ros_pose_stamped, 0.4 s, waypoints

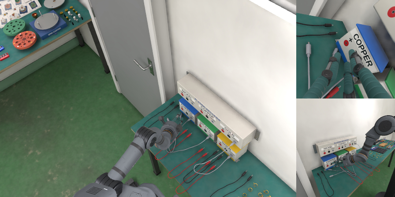R 442 -516 881, 45 -76 -47, 24 -41 88, 25. Base. Camera -430 100 2564, 53 -27 -80, -60 -79 -14
pose: {position: {x: 0.4416, y: -0.5164, z: 0.8812}, orientation: {x: 0.828, y: 0.225, z: 0.134, w: 0.496}}
gripper: {position: 0.0247}
base: {forward: 0.0000, left: 0.0000, turn_left: 0.000}

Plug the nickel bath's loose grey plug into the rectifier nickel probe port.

pose: {position: {x: 0.4650, y: -0.5289, z: 0.8401}, orientation: {x: 0.807, y: 0.290, z: 0.172, w: 0.485}}
